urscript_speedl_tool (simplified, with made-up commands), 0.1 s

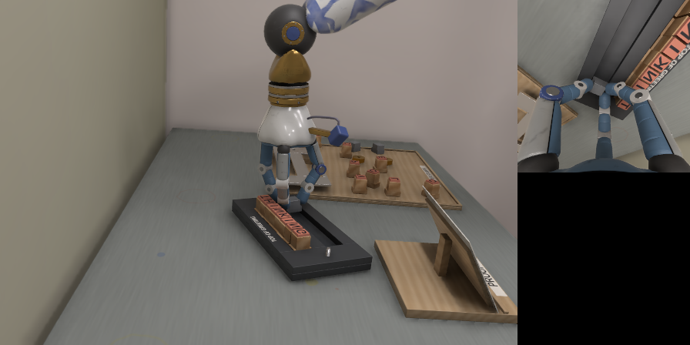R 62 307 795, 6 100 0, -94 5 -34, 15, tips 0 -26 147, 9 6 147, -8 6 147. Base. Camera 347, 2 32 95, 100 -6 0

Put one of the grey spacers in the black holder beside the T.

speedl(in_tool([0.000, 0.000, 0.000, 0.00, 0.00, 0.00]), a=5)
rq_move(197)
set_thumb([0.000, -0.009, -0.006])
set_index([0.011, 0.010, -0.001])
set_middle([-0.014, 0.004, -0.001])
set_base([0.000, 0.000, 0.00])
